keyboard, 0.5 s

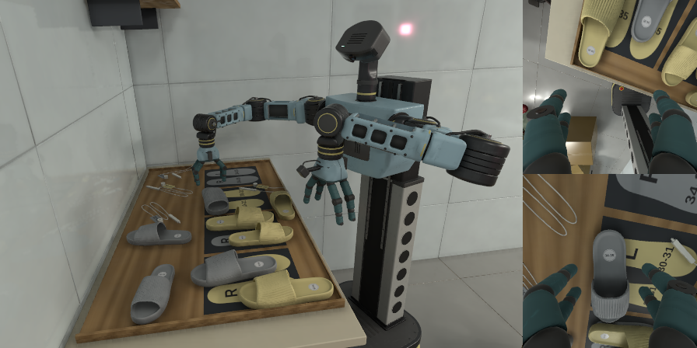R -215 504 1250, 0 100 0, 94 0 33, 86, tips 19 -51 131, 19 51 131, -19 50 131, -19 -50 131. L 155 398 776, 0 100 0, -48 0 88, 112, tips 19 66 131, 19 -66 131, -19 -66 131, -19 66 131. Base. Camera 599, -1 37 93, 100 3 0

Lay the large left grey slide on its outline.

R> f52 w1
